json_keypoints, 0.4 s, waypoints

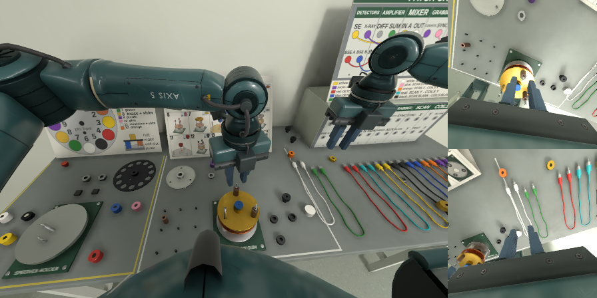R 401 -335 192, 0 0 -100, -14 -99 0, 23. L 337 -57 159, 0 0 -100, 20 -98 0, 23. Base. Camera 112 -7 464, 73 -6 -68, -9 -100 0
{"right": {"points": [401.3, -334.4, 311.8, 404.2, -313.4, 191.8, 398.0, -356.2, 191.9]}, "left": {"points": [337.2, -57.0, 279.3, 341.6, -78.4, 159.4, 332.8, -35.8, 159.3]}, "base": [0.0, 0.0, 0.000]}

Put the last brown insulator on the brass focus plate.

{"right": {"points": [401.1, -334.3, 311.5, 404.0, -313.3, 191.4, 397.8, -356.1, 191.6]}, "left": {"points": [326.2, 75.9, 245.0, 330.8, 52.9, 125.1, 321.4, 98.4, 125.0]}}
